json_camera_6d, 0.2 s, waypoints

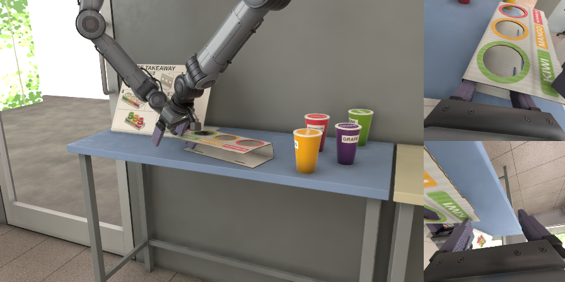R -139 -17 1237, -36 66 66, -65 32 -68, 94. L -45 2 1346, 68 68 -28, -57 25 -78, 63. Base. Camera 411, -3 -96 -29
{"right": {"position": [-0.139, -0.017, 1.237], "rotation": [0.664, 0.677, -0.317, -0.655, 0.322, -0.684], "gripper": 0.094}, "left": {"position": [-0.045, 0.002, 1.346], "rotation": [0.456, -0.692, -0.559, -0.572, 0.253, -0.780], "gripper": 0.063}, "base": [0.000, 0.000, 0.000]}

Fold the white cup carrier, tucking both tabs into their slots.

{"right": {"position": [-0.139, -0.015, 1.237], "rotation": [0.662, 0.676, -0.322, -0.654, 0.313, -0.688], "gripper": 0.094}, "left": {"position": [-0.050, 0.014, 1.354], "rotation": [0.489, -0.661, -0.570, -0.569, 0.254, -0.782], "gripper": 0.064}, "base": [0.000, 0.000, 0.000]}
